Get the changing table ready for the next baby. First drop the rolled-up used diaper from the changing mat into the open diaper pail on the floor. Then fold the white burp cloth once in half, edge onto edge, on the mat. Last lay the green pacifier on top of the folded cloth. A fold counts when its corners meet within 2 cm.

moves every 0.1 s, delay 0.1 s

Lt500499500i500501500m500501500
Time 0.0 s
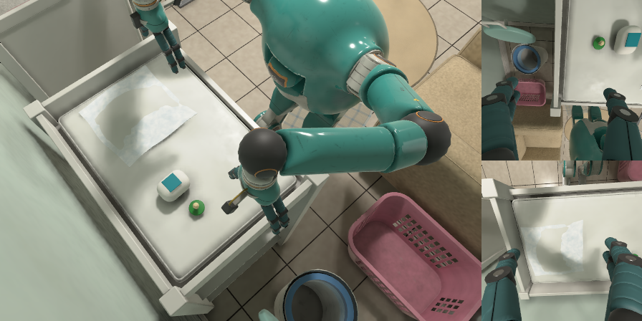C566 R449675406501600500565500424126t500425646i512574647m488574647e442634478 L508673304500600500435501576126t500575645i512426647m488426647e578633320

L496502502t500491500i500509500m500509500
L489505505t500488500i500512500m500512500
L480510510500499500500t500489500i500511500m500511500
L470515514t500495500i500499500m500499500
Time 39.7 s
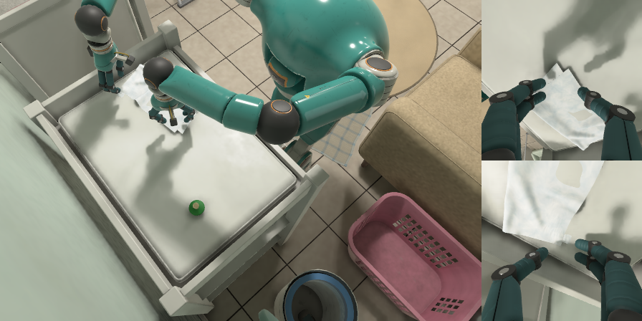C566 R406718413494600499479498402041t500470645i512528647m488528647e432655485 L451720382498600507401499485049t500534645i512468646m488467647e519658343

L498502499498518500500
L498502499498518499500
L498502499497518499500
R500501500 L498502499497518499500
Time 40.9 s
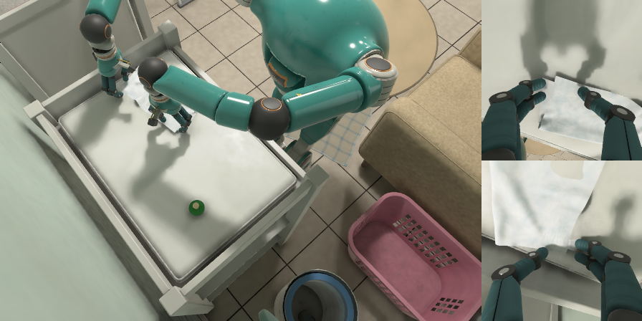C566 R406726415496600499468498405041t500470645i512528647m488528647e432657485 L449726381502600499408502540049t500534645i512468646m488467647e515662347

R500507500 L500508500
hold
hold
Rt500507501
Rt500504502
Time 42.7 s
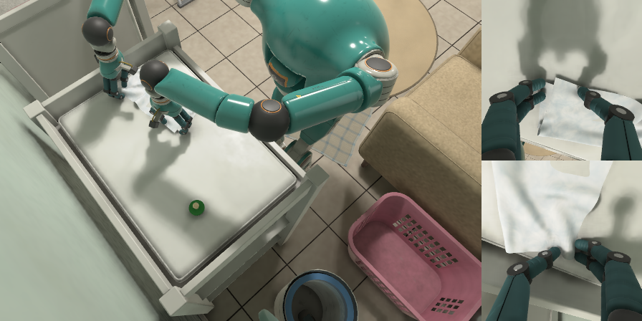C566 R406728415496600499468498405022t500489645i512528647m488528647e431658485 L449727381501600499408501540048t500532646i512467647m488467646e515664346

Lt500495501
Lt500494502
hold
Lt500495502
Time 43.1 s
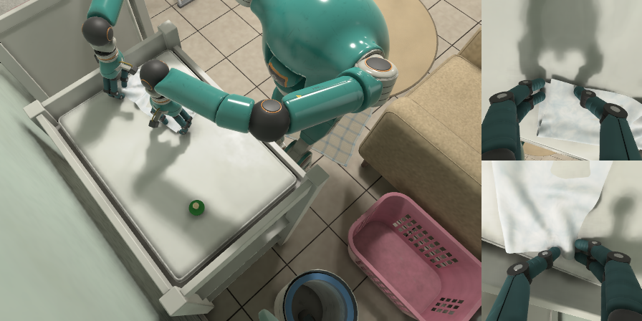C566 R406728415496600499468498405022t500489645i512528647m488528647e431658485 L449727381500600500408500540043t500527648i512466647m488467646e515664346

Lt500492500
hold
hold
Lt500496500
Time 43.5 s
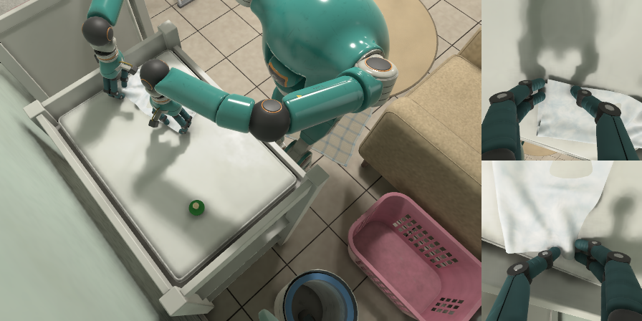C566 R406728415496600499468498405021t500490645i512528647m488528647e431658485 L449727381500600500408500540038t500521649i512466647m488467646e515664346

Lt500496500
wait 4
L501504498
L501501498
R499502500 L501498499t500498500
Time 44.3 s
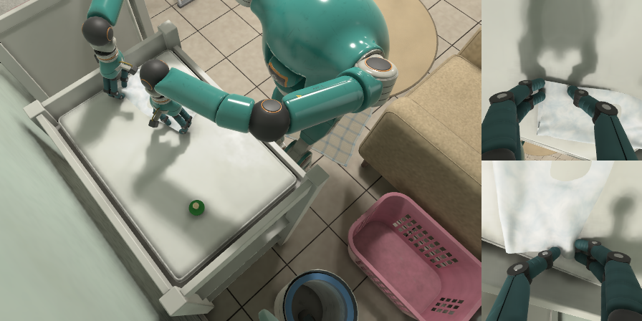C566 R406728415496600499468498405021t500490645i512528647m488528647e431658485 L449727381500600500408500540033t500517648i512466647m488467646e515664346

R499500500 L500495499
R499498500 L499490500t500499500
R499495500 L500485500
R500489500 L500480500
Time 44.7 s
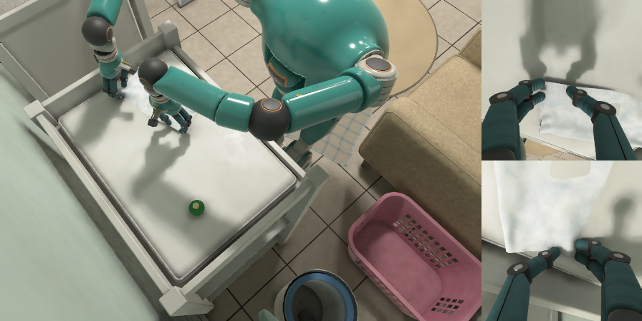C566 R406728415496600500468498405022t500489645i512528647m488528647e431658485 L449725381501600499408501540032t500515648i512466647m488467646e515662347

R500484500e501498502 L500476500e502485505
R500479500e503492501 L500479500
R500476500e504489500 L500485500
R501478500 L500492500
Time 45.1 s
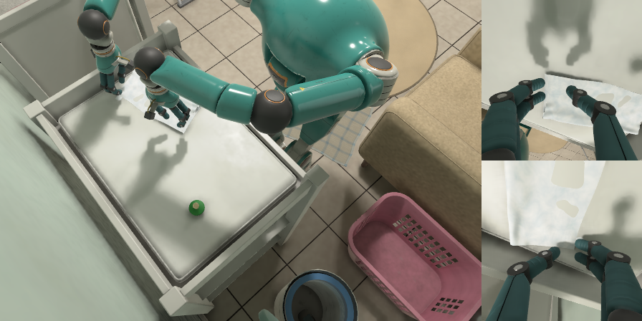C566 R406721415496600499468498405022t500489645i512528647m488528647e432656486 L449715381501600499408502540032t500516648i512466647m488467646e516657348

R500485500
R500492500
L500501500
hold
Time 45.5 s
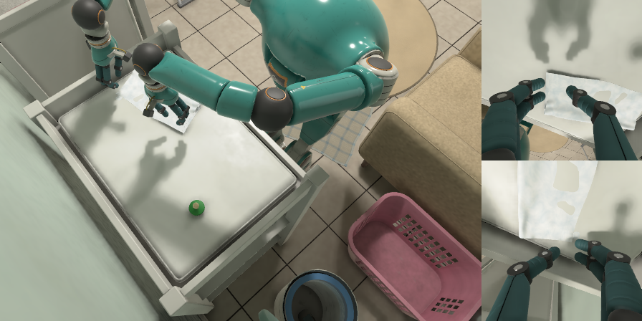C566 R406714415496600499468498405022t500489645i512528647m488528647e433654486 L449713381502600499408502540032t500516648i512466647m488467646e516656349

hold
R497507496500501500500
R494514492500502500500
R491519489500503500500
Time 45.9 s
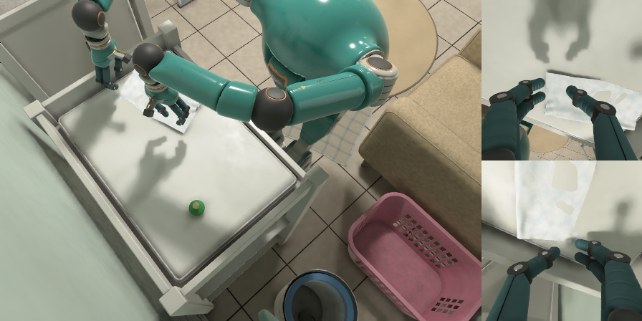C566 R405716414496600499468498405022t500489645i512528647m488528647e433654485 L449713381502600499408502540032t500516648i512466647m488467646e516656349

R490520488499503500500
R492518489499502500500
R494514492
R496507495500501501500
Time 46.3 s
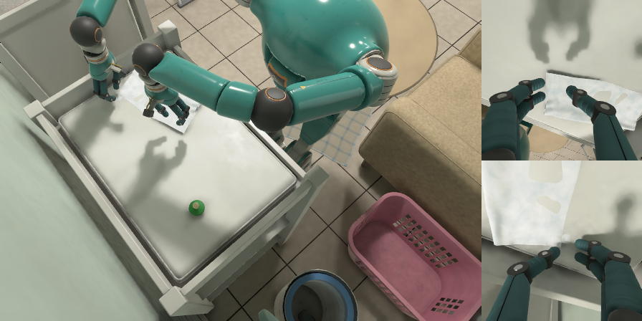C566 R402723409496600499464498407022t500489645i512528647m488528647e431657479 L449713381502600499408502540032t500516648i512466647m488467646e516656349

hold
R500500500
hold
Rt500494500i500494500
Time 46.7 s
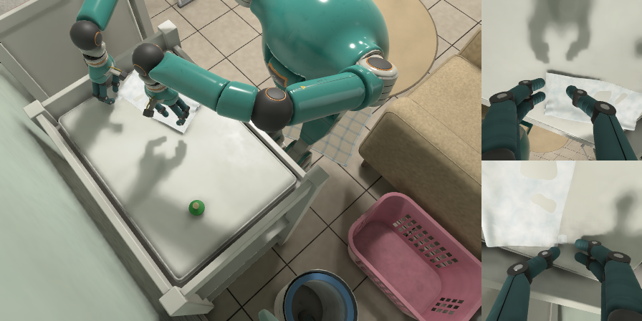C566 R401725408495600499463497407022t500489645i512528647m488528647e431658478 L449713381502600499408502540032t500516648i512466647m488467646e516656349

Rt500495499i500496501
Rt500494499i500496501
Rt500493500i500496501
Rt500491501i500496501
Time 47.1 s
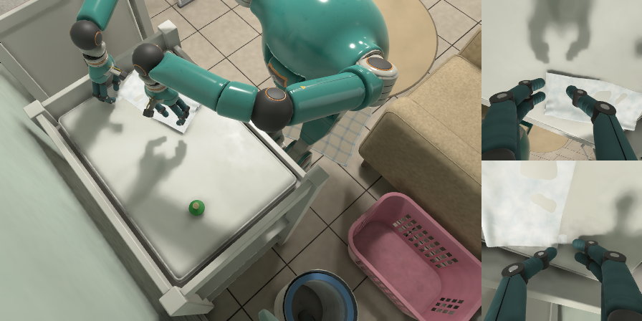C566 R401725408495600499463497407026t500483645i512524648m488528647e431658478 L449713381502600499408502540032t500516648i512466647m488467646e516656349

Rt500491501i500495500
Rt500491501i500494500
Rt500492500i500494499
Ri500494499
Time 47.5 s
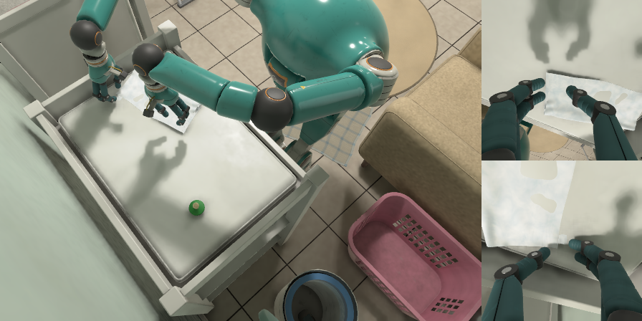C566 R401725408495600499463497407034t500472646i512518648m488528647e431658478 L449713381502600499408502540032t500516648i512466647m488467646e516656349

Ri500493499
hold
hold
R500504500
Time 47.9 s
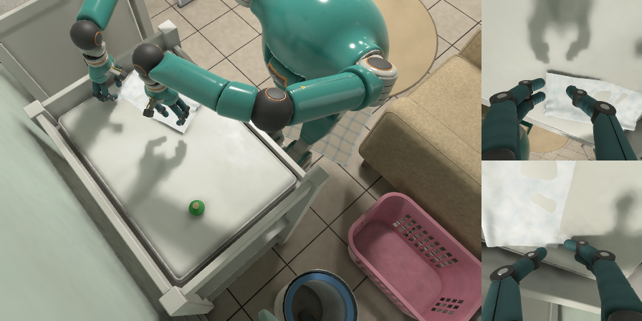C566 R401725408495600499463497407034t500468645i512511647m488528647e431658478 L449713381502600499408502540032t500516648i512466647m488467646e516656349

R501508500
R501510500
R500509500
R500505500
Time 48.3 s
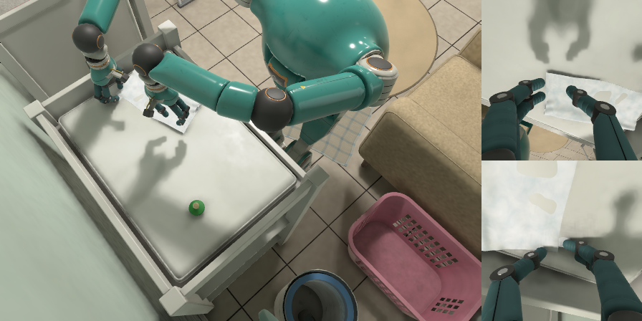C566 R401728408495600499463497407034t500468645i512510647m488528647e430659478 L449713381502600499408502540032t500516648i512466647m488467646e516656349

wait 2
R500503500t500508500
Rt500505502
Rt500505502
Rt500506501
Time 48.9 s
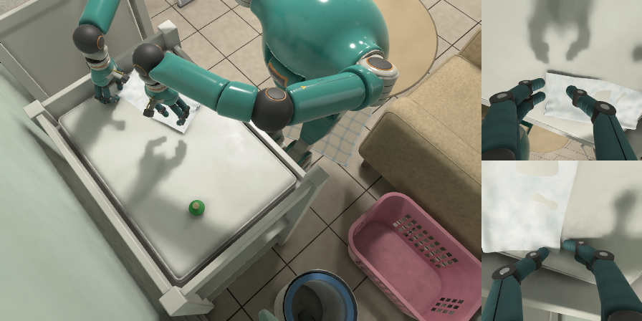C566 R401728408495600499463498407030t500472646i512510647m488528647e430659478 L449713381502600499408502540032t500516648i512466647m488467646e516656349

Rt500507500
Rt500508500
Rt500508500
Rt500508499
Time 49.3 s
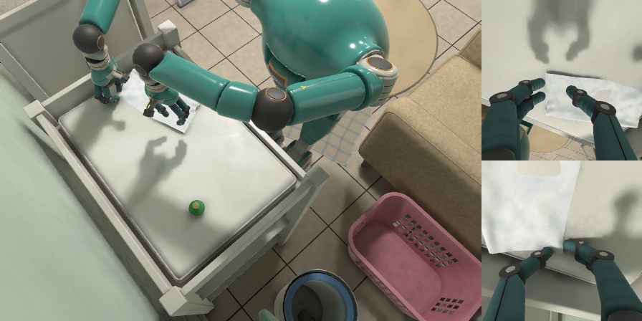C566 R401728408495600499463498407023t500479646i512510647m488528647e430659478 L449713381502600499408502540032t500516648i512466647m488467646e516656349

Rt500506499
hold
hold
hold
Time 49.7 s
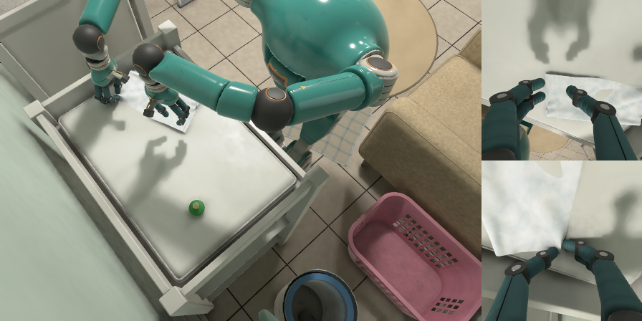C566 R401728408495600499463497407015t500487645i512509647m488528647e430659478 L449713381502600499408502540032t500516648i512466647m488467646e516656349

hold
R500501500
R500499500
R500496500e501496499
R500492500e502493499
R500489500
R500488501
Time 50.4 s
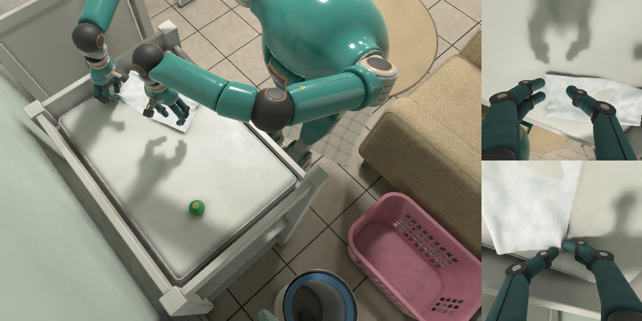C566 R401726408495600499463497407015t500487645i512510647m488528647e431658478 L449713381502600499408502540032t500516648i512466647m488467646e516656349

R500484501
R500481500
R500483500
R500488500
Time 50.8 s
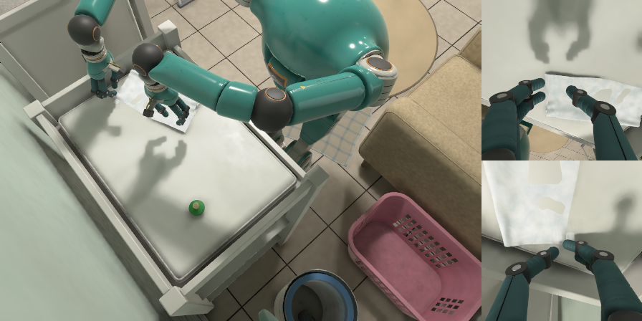C566 R401719408495600499463497407015t500487645i512510647m488528647e431656478 L449713381502600499408502540032t500516648i512466647m488467646e516656349

R500494500
hold
hold
Rt500502500i500504499m500494500
R500500500
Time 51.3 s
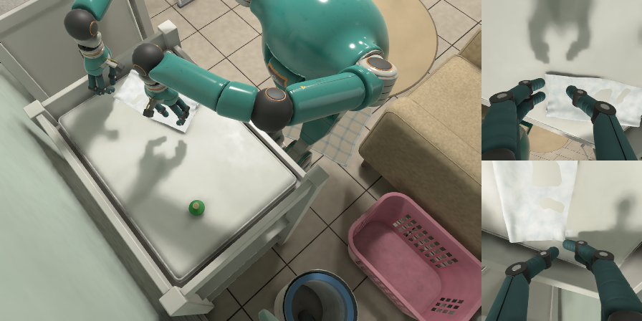C566 R401716408495600499463497407015t500487645i512510647m488528647e432655478 L449713381502600499408502540032t500516648i512466647m488467646e516656349

Ri500504499m500494500
Ri500506500m500496500
Ri500506501
Ri500507501
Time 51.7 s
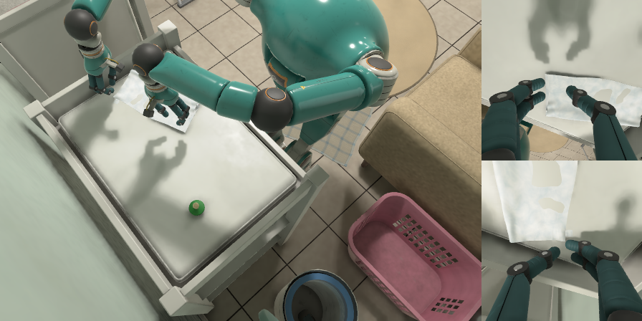C566 R401716408495600499463497407012t500489645i512514646m488521647e432655478 L449713381502600499408502540032t500516648i512466647m488467646e516656349

Ri500507501
Ri500507500
Ri500507500
Ri500507500
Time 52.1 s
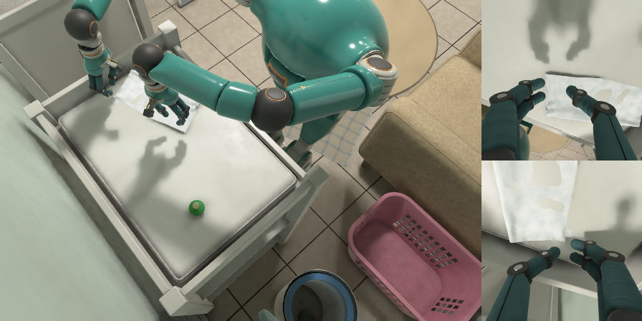C566 R401716408495600499463497407015t500489645i512523647m488520647e432655478 L449713381502600499408502540032t500516648i512466647m488467646e516656349

Ri500507500
Ri500507500
R500501500500500499500i500507500
R502505502501501498500i500507500
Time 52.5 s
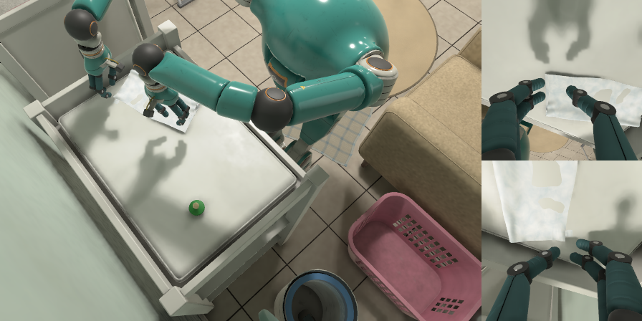C566 R401716408495600499463497407020t500489645i512531647m488520647e432655478 L449713381502600499408502540032t500516648i512466647m488467646e516656349

R504509503502502498500
R505512504502502497500
R505513504502503496500i500501500
R504512504502503497500
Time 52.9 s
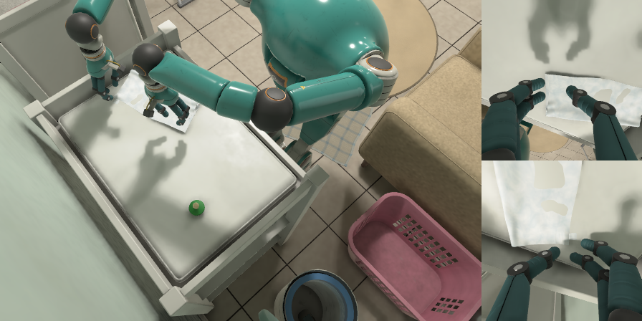C566 R403719409499600501461501408023t500489645i512537647m488520647e431656478 L449713381502600499408502540032t500516648i512466647m488467646e516656349

R504510504502502497500
R503505502
R501502501
hold
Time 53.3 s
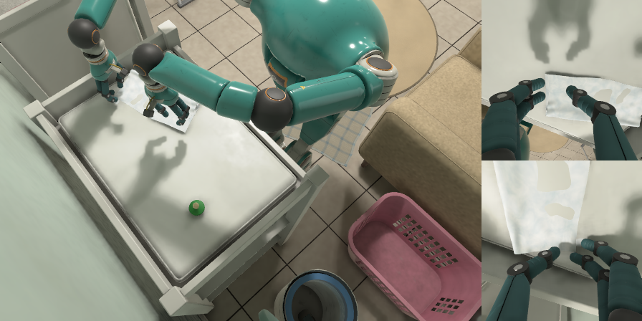C566 R405723411503600504459505409023t500489645i512537647m488520647e431658478 L449713381502600499408502540032t500516648i512466647m488467646e516656349

hold
R500505500
R500509500
R500511500
R500510499
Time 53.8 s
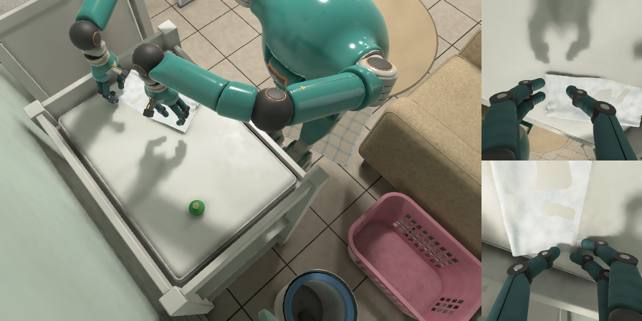C566 R405726411503600504459505409023t500489645i512537647m488520647e430659478 L449713381502600499408502540032t500516648i512466647m488467646e516656349

R500506500
R500503500
hold
hold
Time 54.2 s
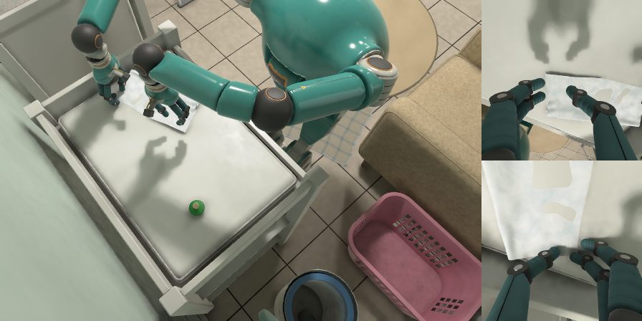C566 R405728411503600503459504409022t500489645i512537646m488520646e430659478 L449713381502600499408502540032t500516648i512466647m488467646e516656349

Rm500507500
hold
Rm500507501
Rm500508501
Rm500508501
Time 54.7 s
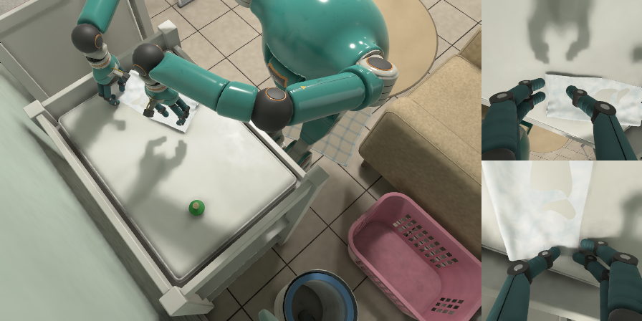C566 R405728411503600503459504409024t500489645i512537646m488525646e430659478 L449713381502600499408502540032t500516648i512466647m488467646e516656349

Rm500508501
Rm500508500
Rm500508500
Rm500508500
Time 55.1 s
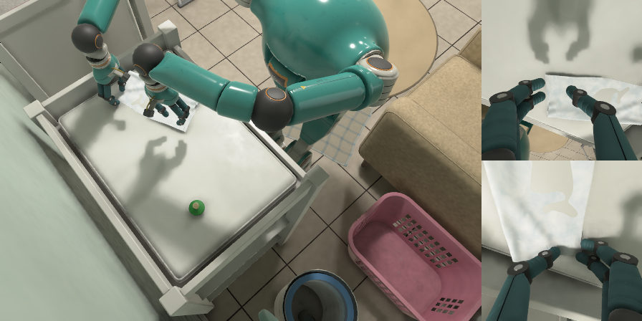C566 R405728411503600503459504409027t500489645i512537646m488530646e430659478 L449713381502600499408502540032t500516648i512466647m488467646e516656349

Rm500509500
Rm500508500
hold
hold
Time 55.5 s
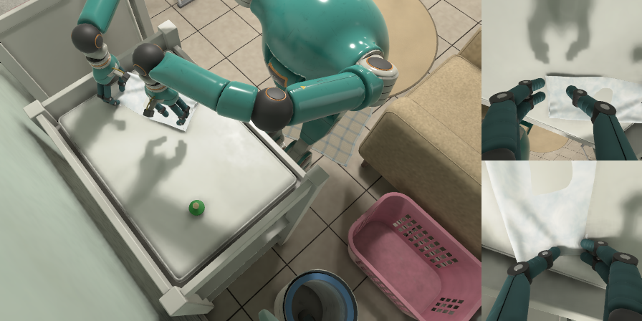C566 R405728411503600503459504409031t500489645i512537646m488538646e430659478 L449713381502600499408502540032t500516648i512466647m488467646e516656349

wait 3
Rt500495499
Rt500490502
Rt500488503
Rt500488503
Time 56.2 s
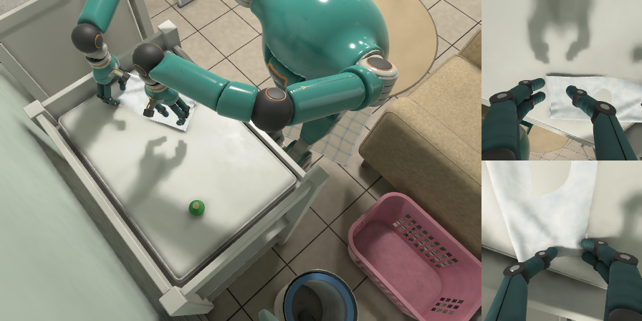C566 R405728411503600503459504409038t500483646i512537646m488539646e430659478 L449713381502600499408502540032t500516648i512466647m488467646e516656349

Rt500488502
Rt500488502
Rt500488501
Rt500488501
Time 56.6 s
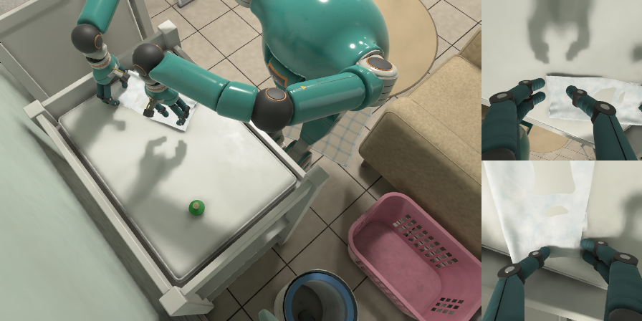C566 R405728411503600503459504409050t500472648i512537646m488541646e430659478 L449713381502600499408502540032t500516648i512466647m488467646e516656349

Rt500488500
Rt500488500
Rt500488500
Rt500490500
